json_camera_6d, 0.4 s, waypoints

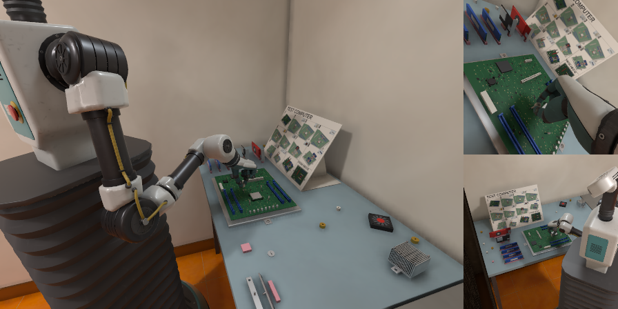R 44 110 822, 9 90 43, 73 -35 58, 1, tips 15 35 124, 16 57 125, 7 45 63, -10 43 56, -22 41 51. Base. Camera 510, -6 -91 -41
{"arm": {"position": [0.044, 0.110, 0.822], "rotation": [-0.674, -0.263, 0.690, 0.733, -0.353, 0.581], "gripper": 0.001, "thumb": [0.015, 0.035, 0.124], "index": [0.016, 0.057, 0.125], "middle": [0.007, 0.045, 0.063], "ring": [-0.010, 0.043, 0.056], "little": [-0.022, 0.041, 0.051]}, "base": [0.000, 0.000, 0.000]}

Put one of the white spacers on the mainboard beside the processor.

{"arm": {"position": [0.043, 0.119, 0.826], "rotation": [-0.674, -0.263, 0.691, 0.733, -0.353, 0.581], "gripper": 0.000, "thumb": [0.016, 0.046, 0.121], "index": [0.018, 0.048, 0.122], "middle": [0.007, 0.045, 0.063], "ring": [-0.010, 0.044, 0.055], "little": [-0.021, 0.041, 0.052]}, "base": [0.000, 0.000, 0.000]}
